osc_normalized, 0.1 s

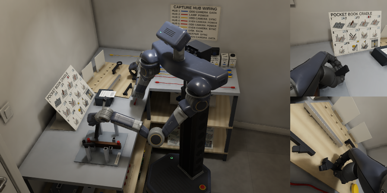R -66 -655 57, -21 -15 -97, 58 -81 0, 6, tips 15 34 125, 24 54 126, 7 56 125, -10 41 57, -22 42 51. L 472 -251 138, -40 -42 -81, -74 68 1, 18, tips 15 -28 125, 23 -61 125, 6 -62 125, -10 -43 56, -22 -42 51. Base. Camera 925 1011 1260, -44 -67 -60, -82 57 -5

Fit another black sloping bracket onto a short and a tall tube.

[0.000, 0.000, 0.000, 0.000, 0.000, 0.000, 1.00, 0.000, 0.000, 0.000, 0.000, 0.000, 0.000, 0.000, 0.000, 0.000, 0.000, 0.000, 0.000, 0.000, 0.000, 0.000, 0.000, 0.000, 0.000, 0.000, 0.000, 0.000, 0.52, 0.000, 0.011, 0.000, -0.003, -0.011, 0.000, 0.000, -0.010, 0.000, 0.000, 0.000, 0.000, 0.000, 0.000, 0.000, 0.000, 0.000, 0.000]
